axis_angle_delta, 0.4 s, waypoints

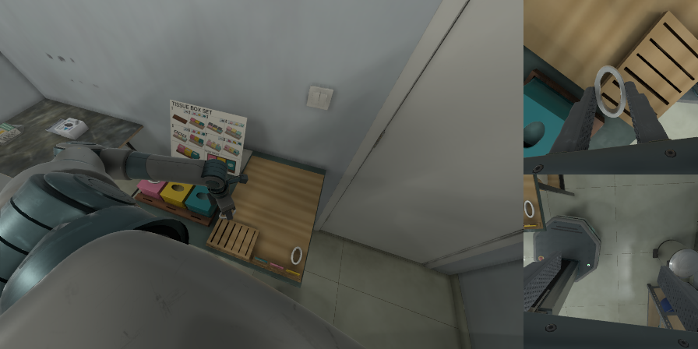R 351 -329 551, 0 0 -100, 0 -100 0, 128. L 338 332 110, 0 0 -100, -51 -86 0, 39. Base. Camera 117 38 838, 50 30 -81, 52 -86 0

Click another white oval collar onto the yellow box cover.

right position: 0.0 0.0 0.0
left position: -0.5 16.4 1.1; rotation: 0.00 0.00 -1.00 27.9; gripper: 2.8
base: 0.0 0.0 0.0
